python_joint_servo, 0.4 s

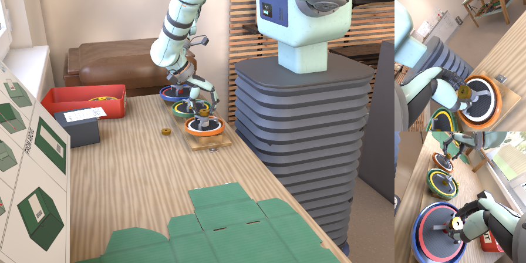R joints 33 83 -59 134 59 -41 32, 339 -221 91, 0 0 -100, 64 77 0, 29, tips 13 19 104, 20 60 106, 5 61 105. L joints 110 25 -130 93 -48 70 19, 345 89 91, 0 0 -100, 100 -10 -1, 30, tips 12 -17 104, 22 -59 106, 5 -60 105. Torso joints 261. Base. Camera 671 1127 529, -25 -87 -42, -96 29 -2
right.servo_j([0.583, 1.445, -1.031, 2.339, 1.036, -0.713, 0.554])
right.gripper.move(0.029)
right.move_thumb(0.013, 0.019, 0.104)
right.move_index(0.020, 0.060, 0.106)
right.move_middle(0.005, 0.061, 0.105)
left.servo_j([1.914, 0.437, -2.275, 1.627, -0.832, 1.218, 0.334])
left.gripper.move(0.030)
left.move_thumb(0.012, -0.017, 0.104)
left.move_index(0.022, -0.059, 0.106)
left.move_middle(0.005, -0.060, 0.105)
torso.move(0.261)
base.move(0.000, 0.000, 0.000)

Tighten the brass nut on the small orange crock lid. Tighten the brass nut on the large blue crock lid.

right.servo_j([0.858, 1.400, -1.223, 2.105, 2.025, -0.829, -0.763])
right.gripper.move(0.037)
right.move_thumb(0.012, 0.014, 0.104)
right.move_index(0.020, 0.064, 0.106)
right.move_middle(0.006, 0.064, 0.105)
left.servo_j([1.866, 0.655, -2.277, 1.776, -0.521, 0.816, 0.807])
left.gripper.move(0.038)
left.move_thumb(0.012, -0.014, 0.104)
left.move_index(0.020, -0.064, 0.105)
left.move_middle(0.005, -0.065, 0.105)
